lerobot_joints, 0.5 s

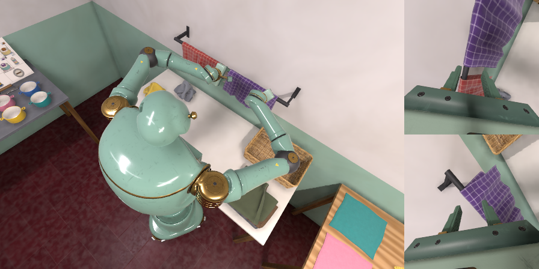R joints 85 33 -81 98 64 -91 32, 620 -150 513, 80 -4 -61, -53 44 -73, 47. L joints 98 29 -102 96 60 -78 17, 628 120 503, 84 1 -55, -55 0 -84, 46. Torso joints 529. Base. Camera -155 -302 1288, 42 29 -86, 64 -77 6
{"right_j1.pos": 85.4, "right_j2.pos": 33.1, "right_j3.pos": -80.7, "right_j4.pos": 98.0, "right_j5.pos": 64.0, "right_j6.pos": -91.0, "right_j7.pos": 31.6, "right_grip.pos": 43, "left_j1.pos": 98.1, "left_j2.pos": 29.1, "left_j3.pos": -101.6, "left_j4.pos": 96.5, "left_j5.pos": 59.6, "left_j6.pos": -77.6, "left_j7.pos": 16.5, "left_grip.pos": 42, "t1.pos": 529.3, "forward.pos": 0.0, "left.pos": 0.0, "turn_left.pos": 0.0}

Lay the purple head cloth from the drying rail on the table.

{"right_j1.pos": 85.1, "right_j2.pos": 31.8, "right_j3.pos": -84.9, "right_j4.pos": 91.5, "right_j5.pos": 54.0, "right_j6.pos": -78.3, "right_j7.pos": 8.5, "right_grip.pos": 40, "left_j1.pos": 95.6, "left_j2.pos": 25.7, "left_j3.pos": -101.7, "left_j4.pos": 88.7, "left_j5.pos": 56.6, "left_j6.pos": -72.9, "left_j7.pos": 13.2, "left_grip.pos": 42, "t1.pos": 529.3, "forward.pos": 0.0, "left.pos": 0.0, "turn_left.pos": 0.0}
